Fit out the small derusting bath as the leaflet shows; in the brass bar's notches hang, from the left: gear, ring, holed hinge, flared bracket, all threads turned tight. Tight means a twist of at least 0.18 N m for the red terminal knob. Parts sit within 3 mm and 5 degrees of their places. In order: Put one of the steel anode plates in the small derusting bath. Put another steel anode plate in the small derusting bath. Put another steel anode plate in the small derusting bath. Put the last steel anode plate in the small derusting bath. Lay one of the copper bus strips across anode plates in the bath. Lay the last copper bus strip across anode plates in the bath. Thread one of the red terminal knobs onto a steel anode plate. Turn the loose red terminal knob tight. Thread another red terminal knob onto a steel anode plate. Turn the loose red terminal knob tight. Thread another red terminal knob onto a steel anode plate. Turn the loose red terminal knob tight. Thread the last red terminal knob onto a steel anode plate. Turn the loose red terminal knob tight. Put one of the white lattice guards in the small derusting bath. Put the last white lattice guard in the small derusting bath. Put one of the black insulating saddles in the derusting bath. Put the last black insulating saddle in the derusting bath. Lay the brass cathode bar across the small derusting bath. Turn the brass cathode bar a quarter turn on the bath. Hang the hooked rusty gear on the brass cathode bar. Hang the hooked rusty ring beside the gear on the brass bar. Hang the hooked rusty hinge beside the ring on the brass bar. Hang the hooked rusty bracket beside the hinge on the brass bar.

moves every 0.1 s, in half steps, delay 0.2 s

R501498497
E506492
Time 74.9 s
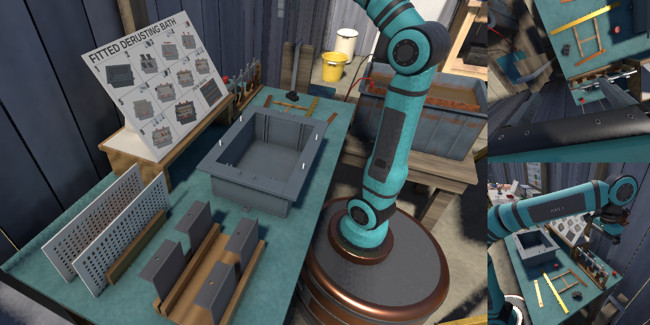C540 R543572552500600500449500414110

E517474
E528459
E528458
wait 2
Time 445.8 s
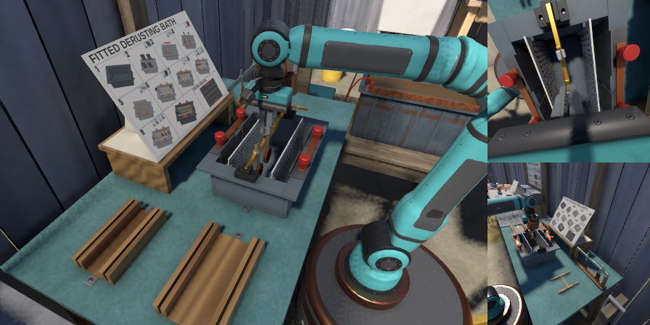C540 R518612416500600500409500541005

hold
R502502499
R502508499
R502512499
R502514499
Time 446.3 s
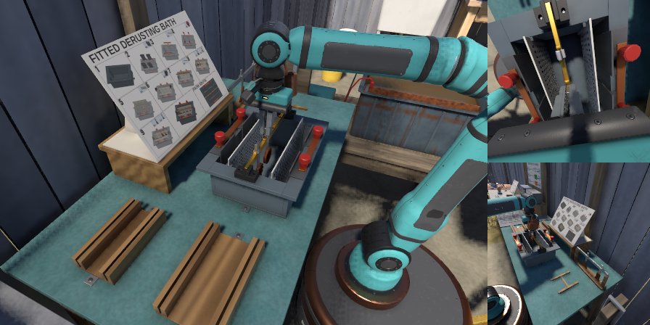C540 R518613416500600500409500541005

R502510499
hold
hold
hold
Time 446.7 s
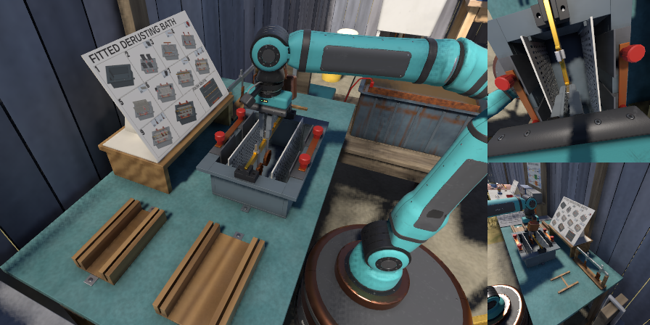C540 R518615416500600500409500541005

R502500499500500500513
hold
hold
hold
hold
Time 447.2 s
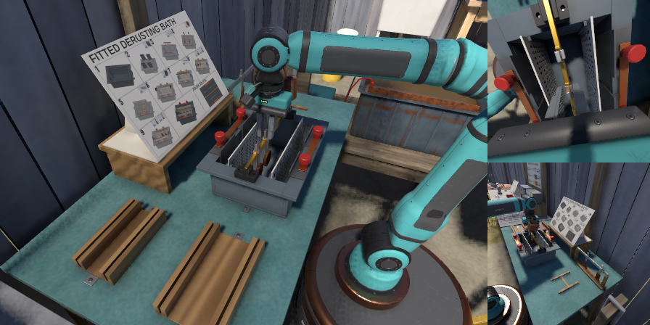C540 R518615416500600500409500541018

hold
R502480499
R502458504
R501428522
R501412546
R500426583
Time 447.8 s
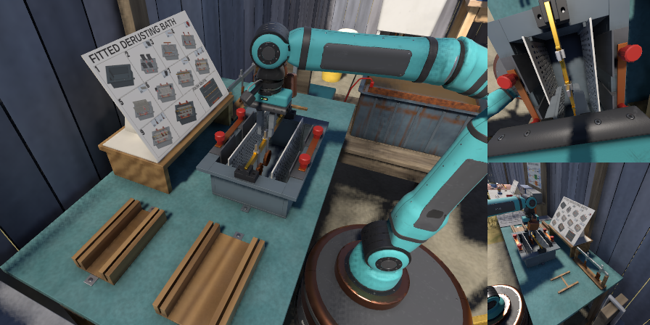C540 R518612417500600500409500541018

R498454615
R497482637
R498498648
R497504652
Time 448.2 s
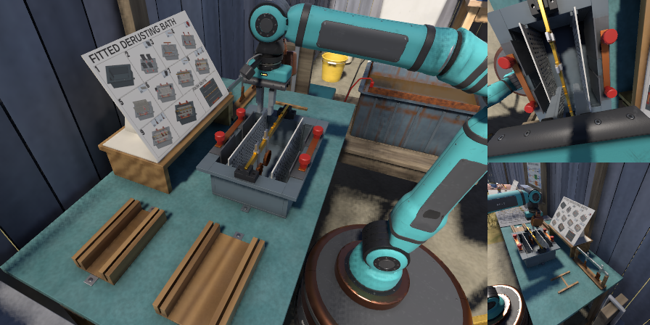C540 R517602428500600499409500540018

R498506654
R498504654
R499506656
R499506656
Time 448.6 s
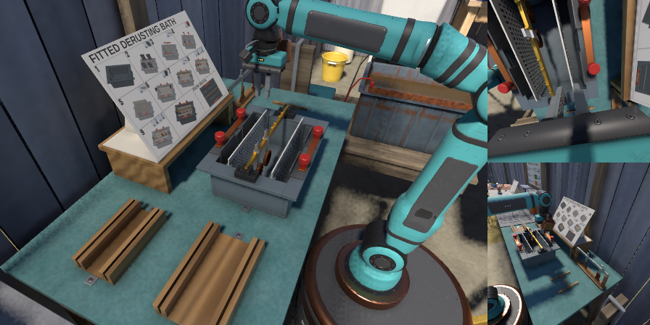C540 R516603451500600499409500540018

R498508654502500499503
R498506654
R498506654
R496506655
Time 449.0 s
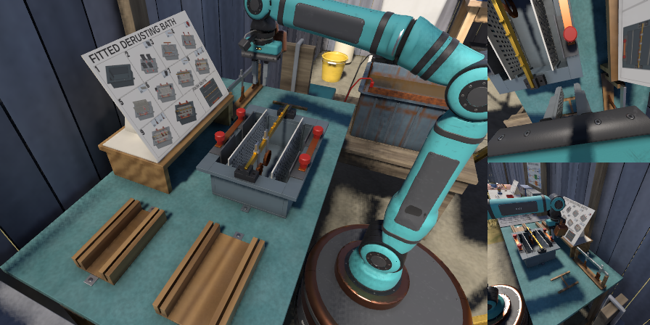C540 R516604474500600499409500540021

R496508655
R496508655
R498508654503500501503
R498506654
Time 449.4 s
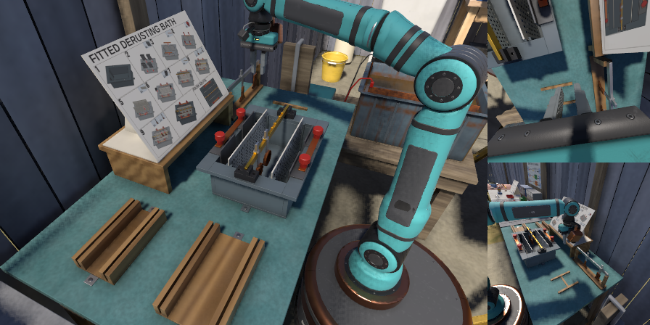C540 R515605497500600499409500540021

R498506654
R497506652
R495506653
R497506652
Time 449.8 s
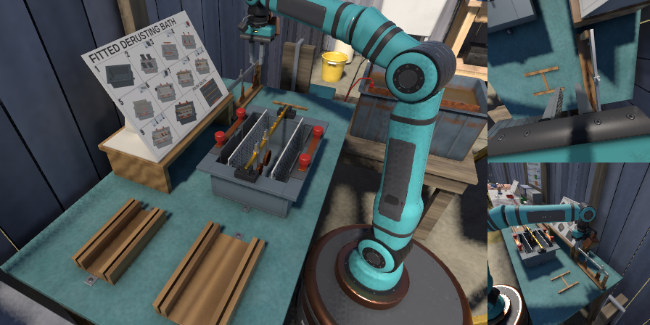C540 R514606520499600499408500540024

R496508650
R496512646
R496516635
R498530599
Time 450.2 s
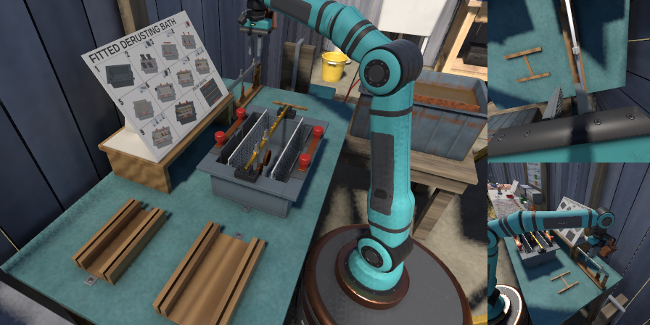C540 R513607544500600500409500540024

R501538561
R501534526
hold
hold
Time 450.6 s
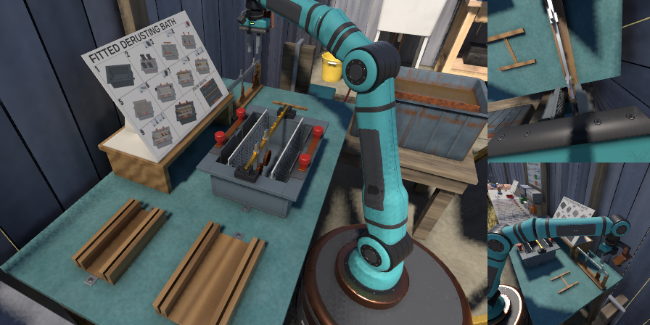C540 R513612559500600500409500540024

hold
hold
hold
hold
hold
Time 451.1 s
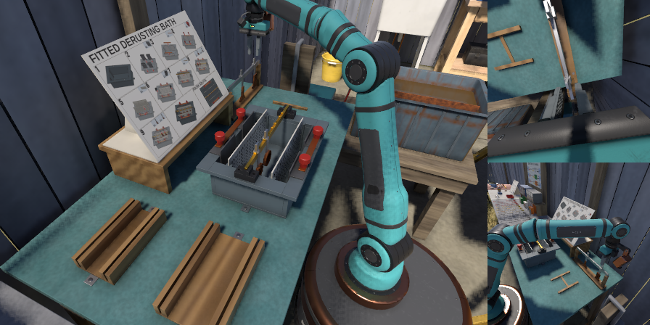C540 R513614560500600500409500540024

R500496496
R499496494
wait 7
R501516497
R503532497
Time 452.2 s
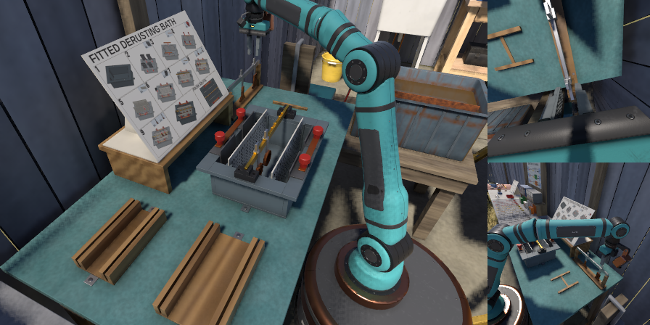C540 R513614559500600500409500540024

R503546497
R503544497
R502532495
hold
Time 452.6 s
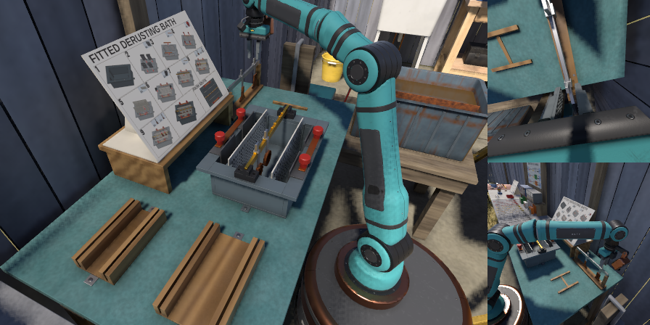C540 R513618559500600500409500540024

hold
R501498497
hold
R501496497500500500476
hold
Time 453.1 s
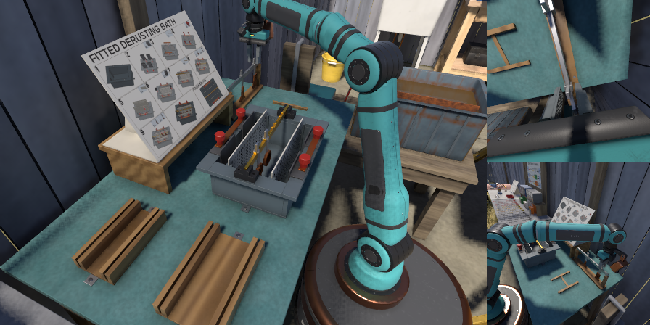C540 R513622559500600500409500540024

hold
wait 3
R501480497
R503460497
R513432485
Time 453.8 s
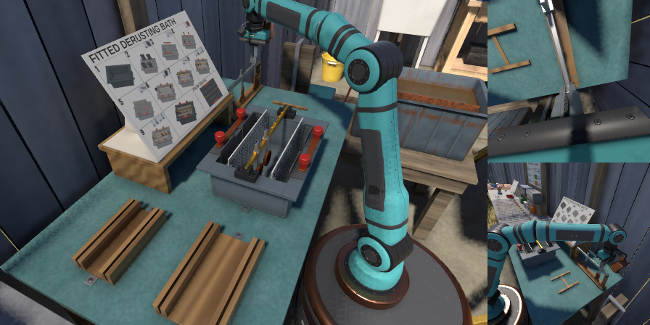C540 R513622559500600500409500540005

R526414469
R530416430
R527430392
R519448360
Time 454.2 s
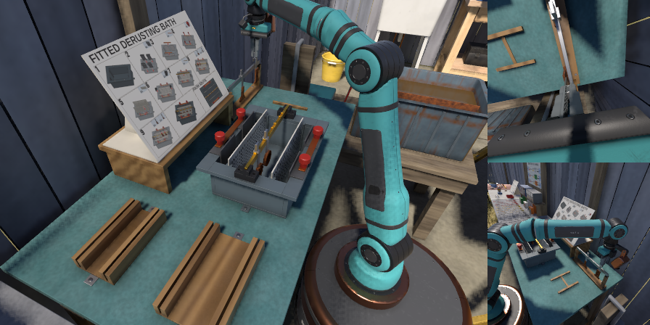C540 R515613557500600500409500540005

R515456347
R515460342
R515460342
R514460340
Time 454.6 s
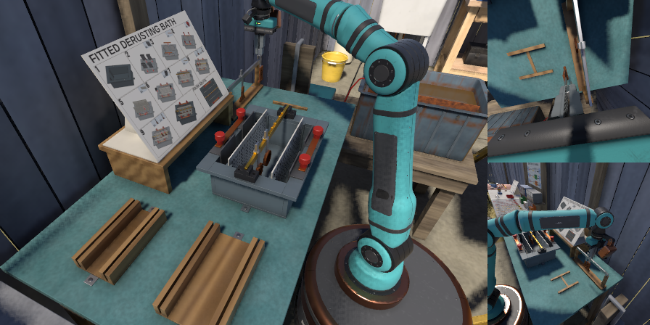C540 R518605538500600500409499540005

R515460340
R514460340
R513460341
R513460341
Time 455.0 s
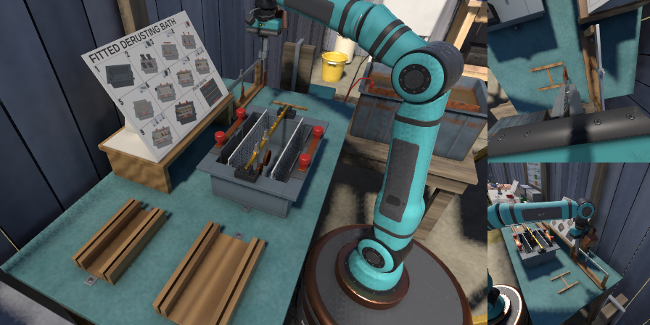C540 R520599514500600500409499540005

R514462340
R514462340
R515460342
R515460342
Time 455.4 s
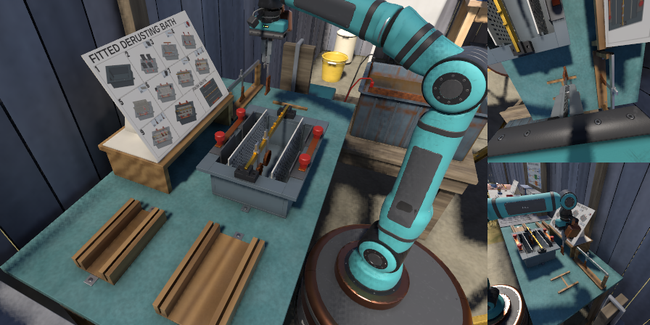C540 R522594491500600501409500540005

R515460342
R515462342
R515462342
R515460342
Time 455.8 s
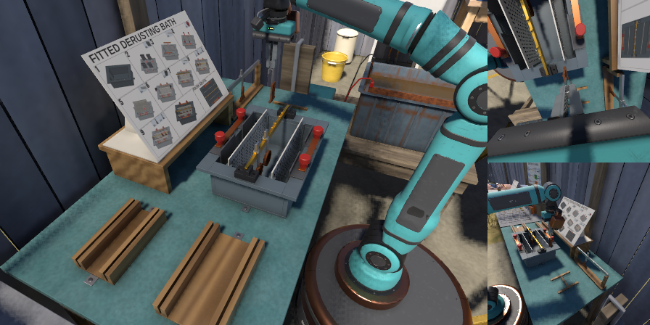C540 R524589467500600501409499540005

R514464345
R514484354
R513512372
R508562409
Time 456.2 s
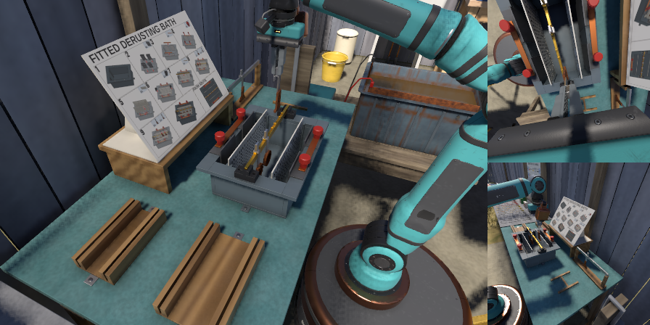C540 R526583444500600501409499541005

R503602448
R496624482
R494622496
R490598502
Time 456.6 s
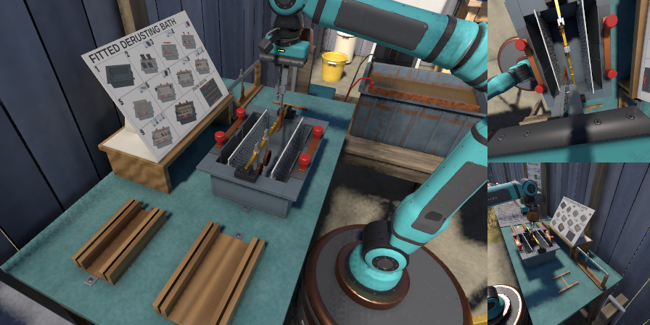C540 R527592430500600500409500540005

R489574505
R491544504
R495522502
R498508501
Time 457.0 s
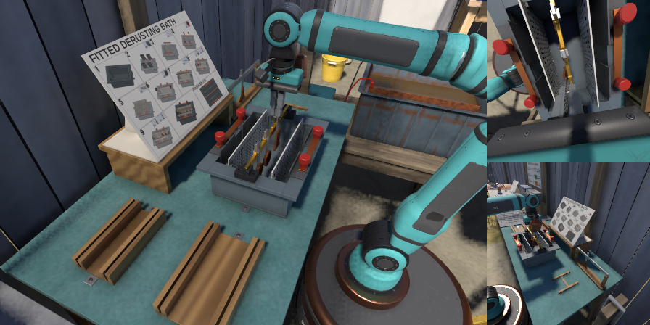C540 R525608430500600500409500540005

hold
hold
hold
hold
hold
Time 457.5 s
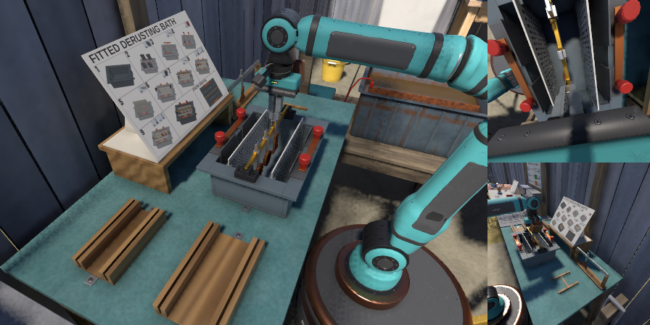C540 R524610431500600500409500540005

hold
R504498500
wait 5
R500504500
R499510503
R499514503
R500514500
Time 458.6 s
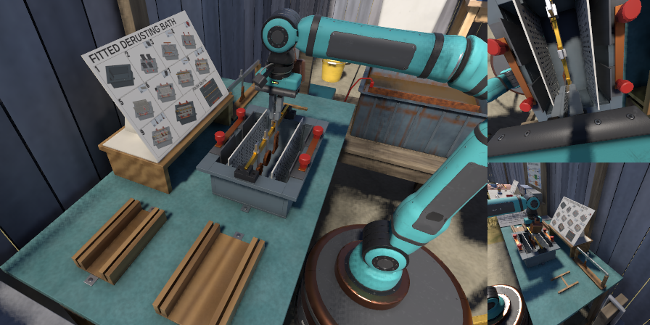C540 R525610431500600500409500540005

R502510499
hold
hold
hold
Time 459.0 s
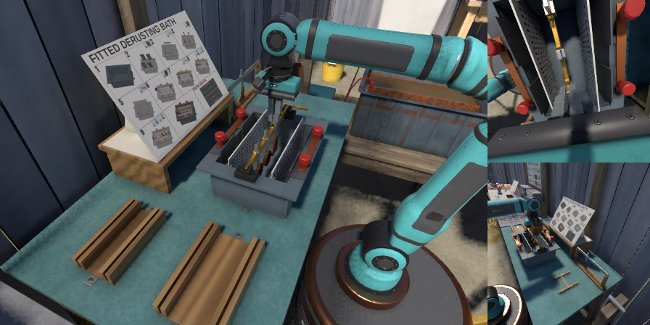C540 R524613431500600500409500540005

hold
R502502499
R502508499
R502512499
R502514499
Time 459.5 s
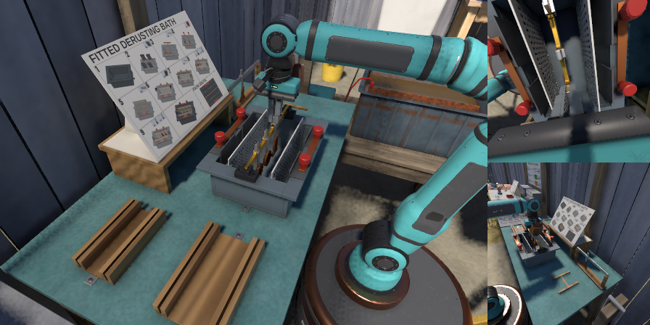C540 R524613431500600500409500540005

hold
hold
R502500499
hold
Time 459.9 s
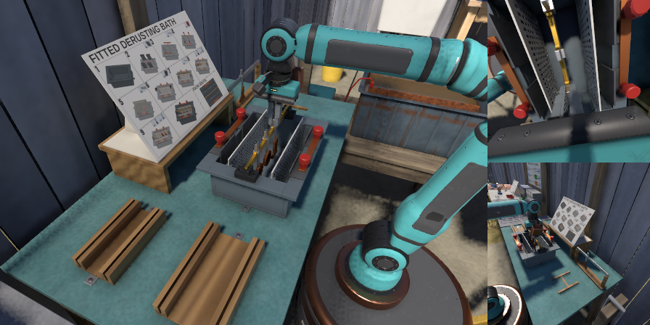C540 R524615431500600500409500540005

hold
R502500499500500500513
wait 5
R502478499
R501456502
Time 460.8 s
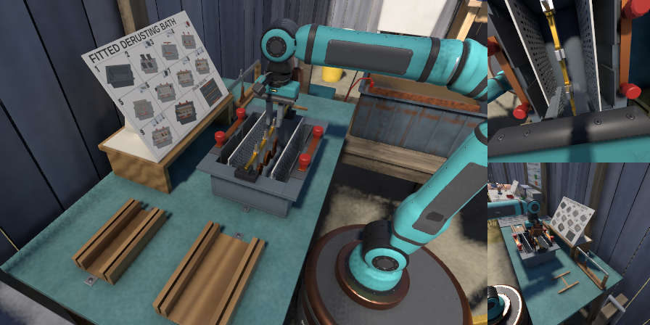C540 R524616431500600500409500540018

R495428524
R490414551
R478430588
R471458618
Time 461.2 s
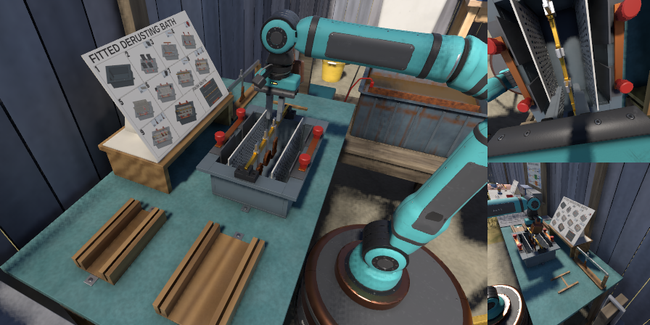C540 R524609433500600500408500540018

R467486639
R466500651
R466506655
R466508655502500499503
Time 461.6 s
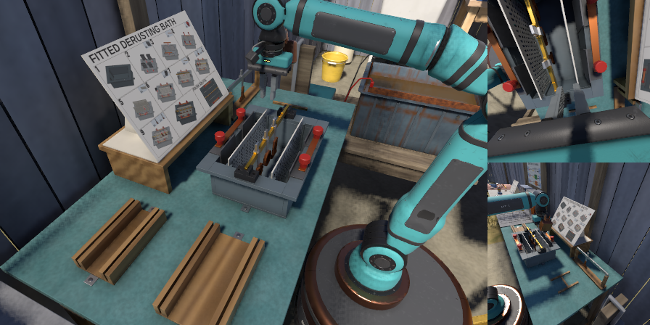C540 R519603449500600499408500540018

R465510655
R465510655
R464510656
R464508656503500501503
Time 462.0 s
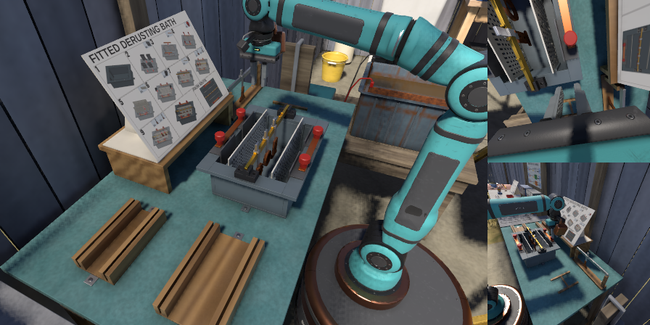C540 R514604473500600499408500540021

R464510656
R464508656
R463510654
R463510654
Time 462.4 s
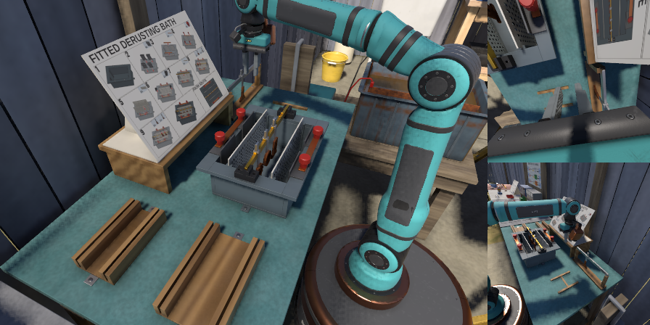C540 R508605496500600500408500540024

R465512649
R467518639
R478530604
R487542565
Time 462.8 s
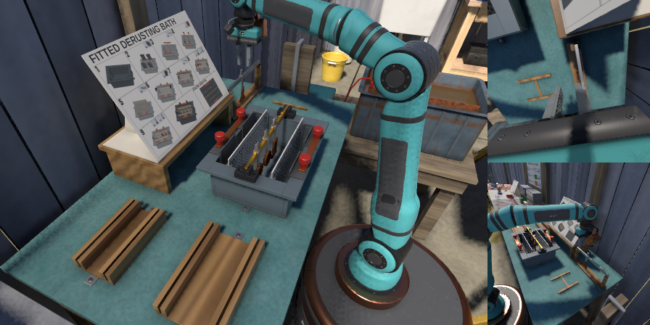C540 R502607519500600500408500540024

R495536528
hold
hold
hold
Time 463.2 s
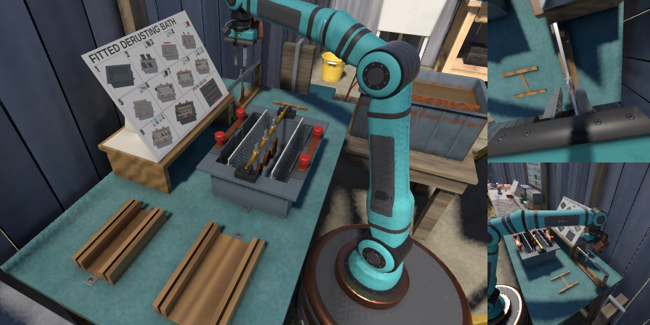C540 R500613530500600500408500540024

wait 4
R500496496
hold
hold
hold
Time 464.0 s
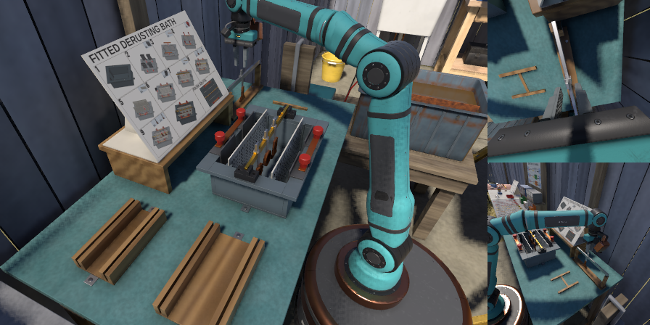C540 R500613530500600500408500540024

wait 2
R501516497
R503534497
R503546497
R501546497
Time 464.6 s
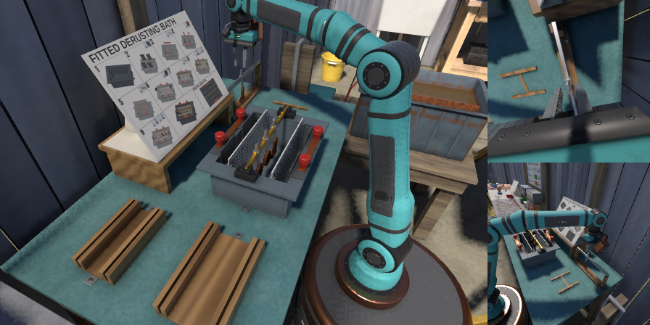C540 R500614530500600500408500540024

R501532497
hold
hold
hold
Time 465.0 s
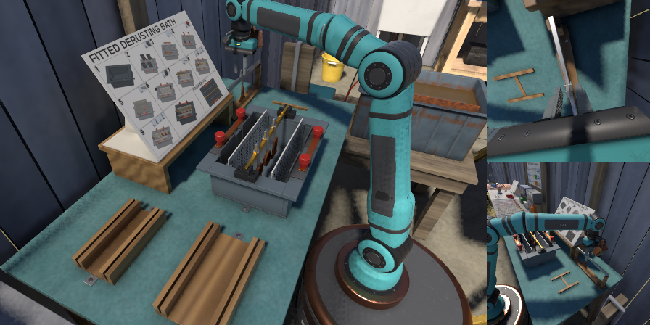C540 R500621530500600500408500540024

R501498497500502500476
hold
hold
hold
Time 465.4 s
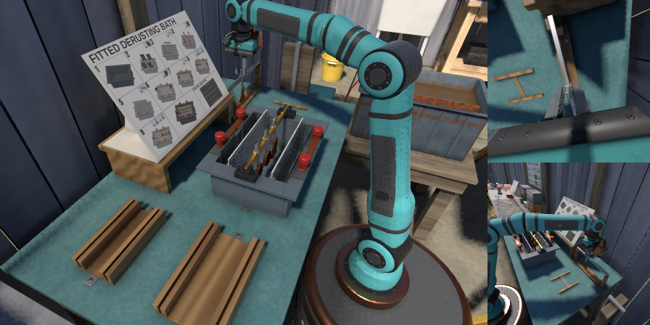C540 R500622530500600500409500541008

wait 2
R501480497
R505460496
R516432486
R531414471
R544412436
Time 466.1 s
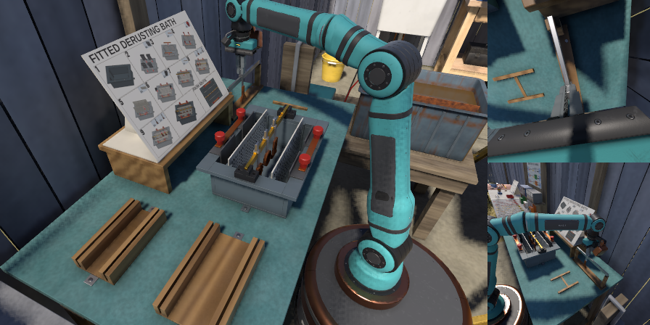C540 R500620530500600500409500541005

R550424401
R552436373
R553444360
R554444357
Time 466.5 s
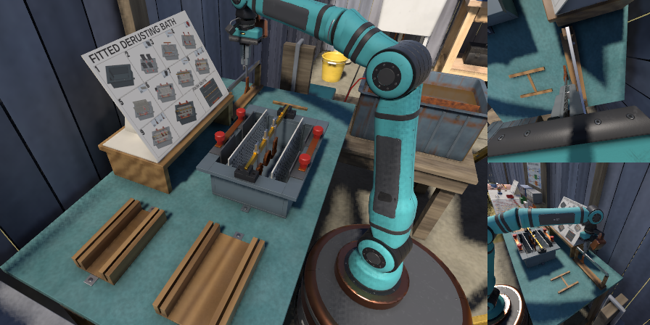C540 R505608523500600500409499541005

R551446356
R551446356
R551448356
R553448355
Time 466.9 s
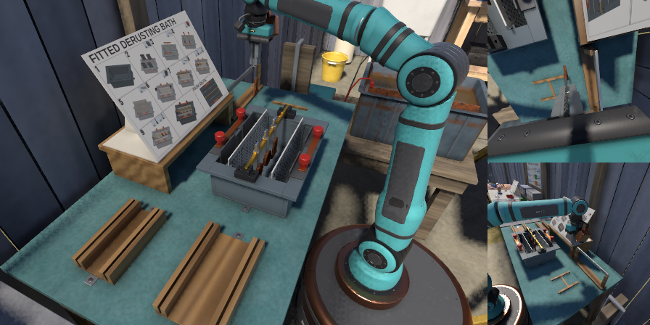C540 R513600502500600501409499541005

R553448355
R553446355
R553446355
R554446357
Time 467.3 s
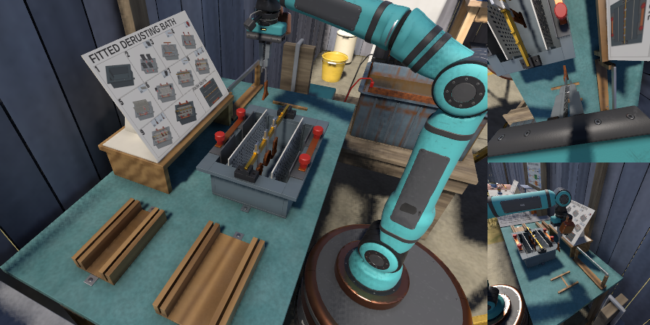C540 R520593481500600501409499541005

R554452357
R550474368
R544506383
R530556421
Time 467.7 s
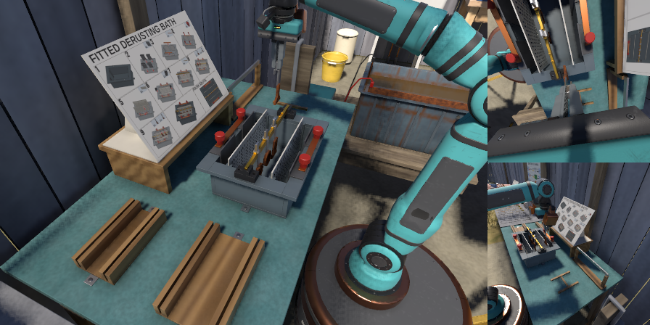C540 R528585460500600501409499541005

R515598456
R502620484
R495618498
R490598502
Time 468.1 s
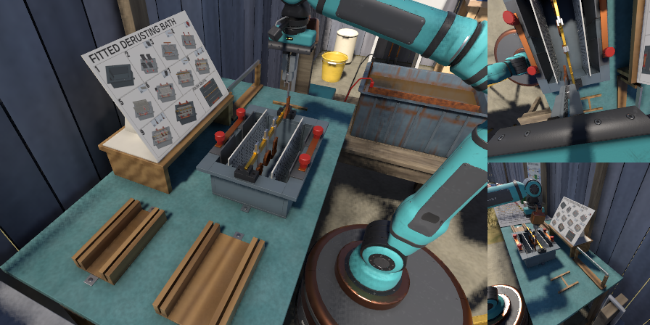C540 R533590445500600501409499541005

R489574505
R491546504
hold
hold
